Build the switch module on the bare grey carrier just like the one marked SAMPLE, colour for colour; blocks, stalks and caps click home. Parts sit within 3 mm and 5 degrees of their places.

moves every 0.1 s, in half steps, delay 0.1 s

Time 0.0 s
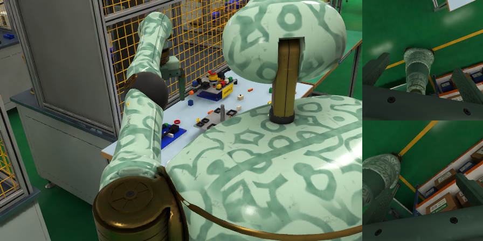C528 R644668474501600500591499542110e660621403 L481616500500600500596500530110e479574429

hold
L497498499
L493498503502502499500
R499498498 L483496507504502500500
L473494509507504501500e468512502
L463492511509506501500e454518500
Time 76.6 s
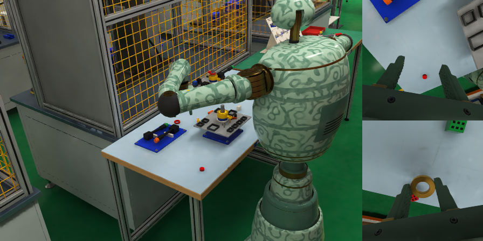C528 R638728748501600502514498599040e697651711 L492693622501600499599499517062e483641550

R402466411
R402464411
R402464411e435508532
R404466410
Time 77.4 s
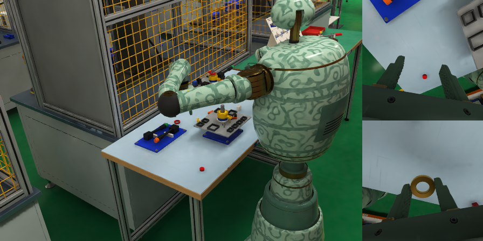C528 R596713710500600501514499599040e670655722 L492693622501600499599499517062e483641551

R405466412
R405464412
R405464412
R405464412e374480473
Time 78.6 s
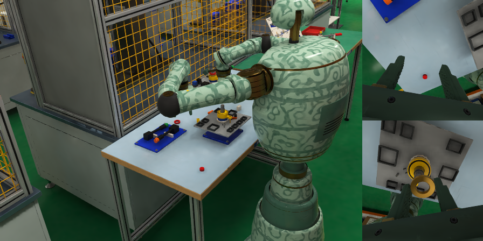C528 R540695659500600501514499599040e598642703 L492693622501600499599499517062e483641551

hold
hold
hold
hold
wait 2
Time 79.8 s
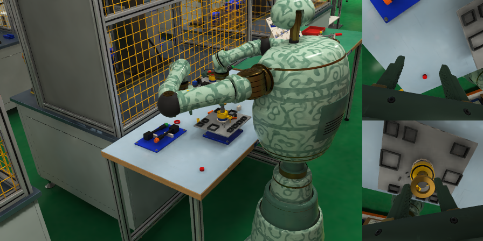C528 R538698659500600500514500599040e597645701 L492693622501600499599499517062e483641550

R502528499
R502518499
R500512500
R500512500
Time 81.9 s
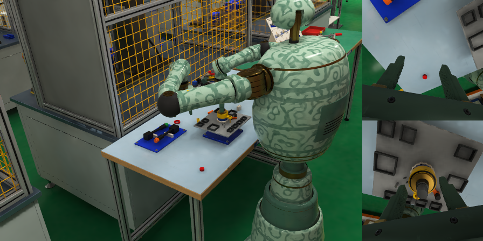C528 R538704659499600500514500599056e597649701 L492693622501600499599499517062e483641550

R528462556499516498500
R541510587500524500482
R549536601500528500500
R551542602500528500500e579532549
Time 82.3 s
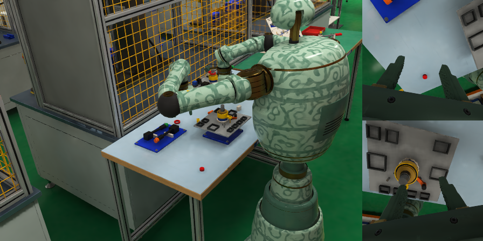C528 R543696670500600501525499597048e604643709 L492693622501600499599499517062e483642550

R551544600500528500500e581534542
R548544599500528500500e577532533
R548544599500528500500
R549544601500528500500
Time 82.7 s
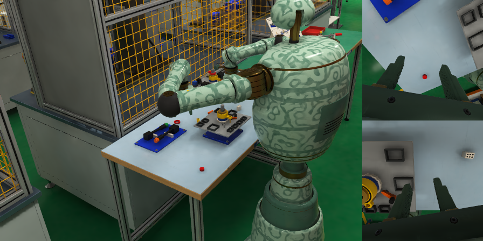C528 R554705692500600500545500589038e621650718 L492693622501600499599499517062e483641550

R548544599502528499500
R546546594502526499500
R535554572500520500500
R525560548500512500500
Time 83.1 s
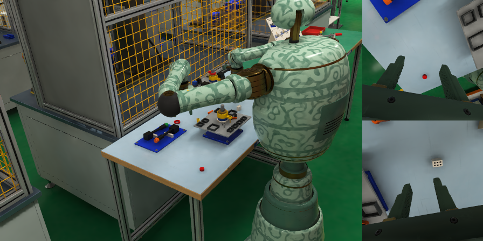C528 R564715713500600501562500578038e636655722 L492693622501600499599499517062e483641550

R512556523502506499500
R503544507
R499524498
hold
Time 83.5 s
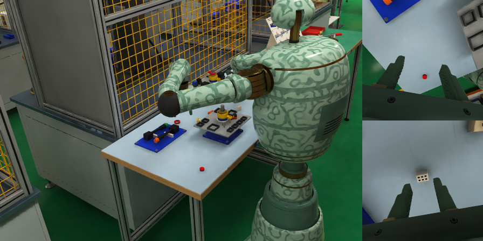C528 R568727720501600500567499574038e639661721 L492693622501600499599499517062e483641550

hold
hold
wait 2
R502522499
R502544499499500503500
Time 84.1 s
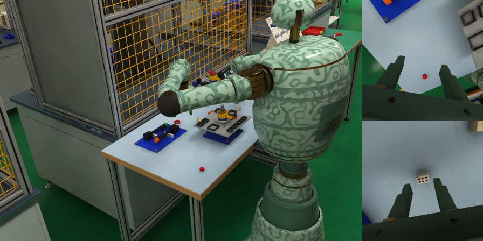C528 R567728720501600501567499575038e639661720 L492693622501600499599499517062e483641550

R502544499
R502530499
R501518497
R502510499
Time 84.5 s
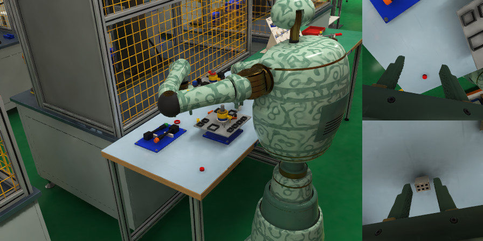C528 R568736720500600500567500575038e639666719 L492693622501600499599499517062e483641550

hold
R500500500
R500500500500502500462
hold
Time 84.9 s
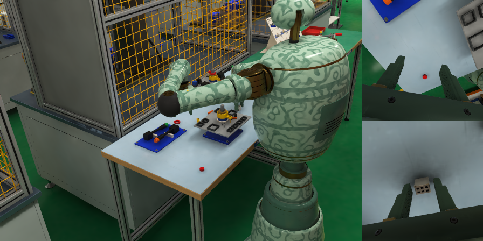C528 R568738720500600500567500575038e639667718 L492693622501600499599499517062e483641550

R500498500500500500500
hold
hold
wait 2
R502472499
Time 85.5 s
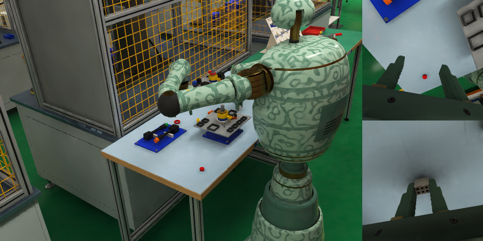C528 R568738720500600500567500574023e638667718 L492693622501600499599499517062e483641550

R500444494
R498424468
R493422438500498500500
R489434407499496498500
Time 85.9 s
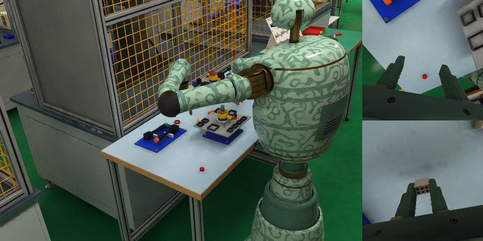C528 R567728717499600501567500574023e639662720 L492693622501600499599499517062e483641550

R484450385499496498500
R482458375499496498500
R483460372
R483460372497496499500e429478480
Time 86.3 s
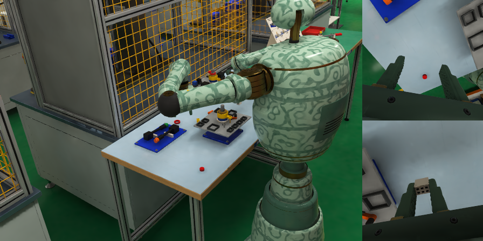C528 R564716695499600501565500576023e632655720 L492693622501600499599499517062e483641550

R483460372498496501500e421476472
R483460372498496501500e415470464
R485464376500496500500e414470456
R487486392
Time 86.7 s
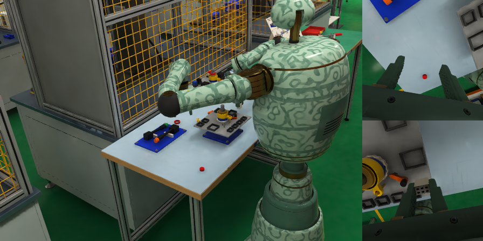C528 R560707668499600501563500578023e615649715 L492693622501600499599499517062e483641551

R491512417498498501500
R493532453
R498540486498498501500
R502526499
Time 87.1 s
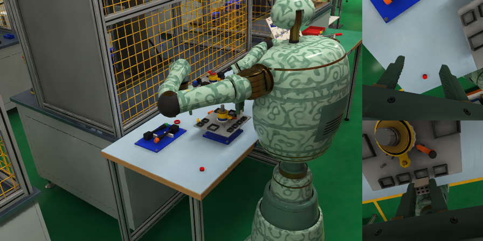C528 R558709650499600501562500578023e603649706 L492693622501600499599499517062e483641551

R500508500
hold
hold
R501508502500502489500
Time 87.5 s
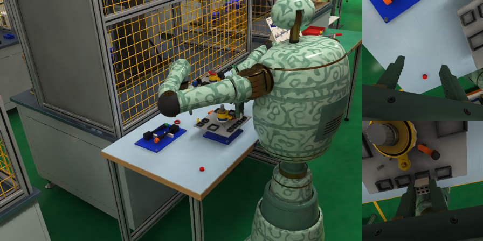C528 R558712649499600500561501579023e603652706 L492693622501600499599499517062e483641551

R499516503499502481500
R498520501498500486500
R500518500500500496500
R500512500
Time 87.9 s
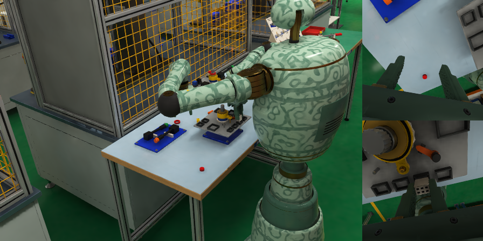C528 R557715650508600499562496579023e601652704 L492693622501600499599499517062e483641550

R500506500502500504500
R500506500500500511500
R502506499501500517500
R500504500501500513500e515518509
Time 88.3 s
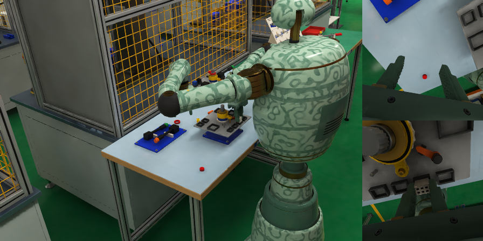C528 R558717650505600500562497579023e602654704 L492693622501600499599499517062e483641550

R500502500
hold
hold
R500512500
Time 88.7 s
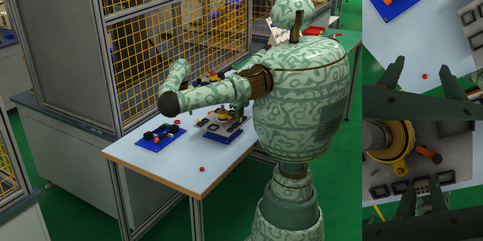C528 R558718650499600500562500579023e604657705 L492693622501600499599499517062e483642550

R500524500
R500526500
hold
hold
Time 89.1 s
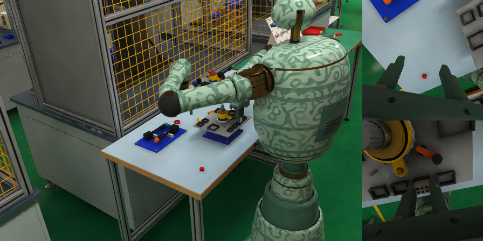C528 R558718650499600501562500579023e604657705 L492693622501600499599499517062e483641551

hold
R500510500
R500498500
R500496500
hold
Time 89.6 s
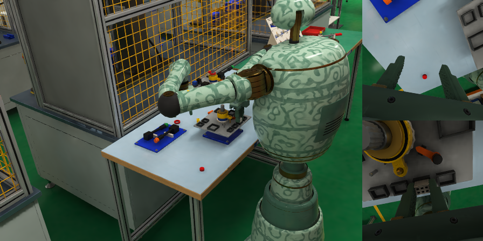C528 R558718650499600500562500579023e604657705 L492693622501600499599499517062e483642550

hold
hold
R500496500500500500515
hold
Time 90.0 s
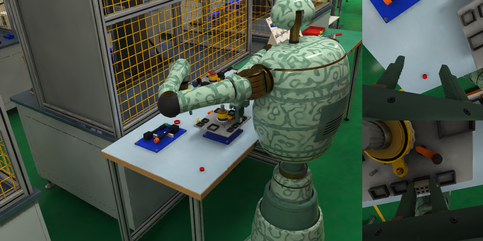C528 R558718650499600500562500579023e604657705 L492693622501600499599499517062e483642550

hold
hold
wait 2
R500474500
R504450505
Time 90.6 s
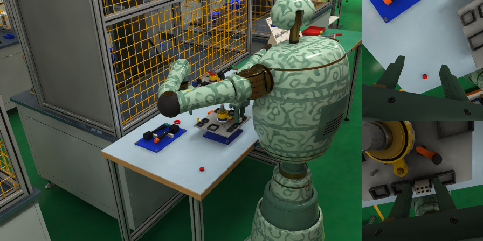C528 R558718650499600500562500578038e604656705 L492693622501600499599499517062e483642550

R517442530
R534452561500498500500e553470545
R548476588e584492556
R557500604499496498500e604506556
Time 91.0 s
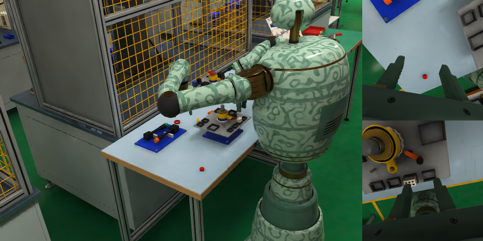C528 R562706659498600500561501579038e609648711 L492693622501600499599499517062e483641550

R561512609e614512550
R562514611502496499500e617514540
R562512611502496499500e616512529
R562512611
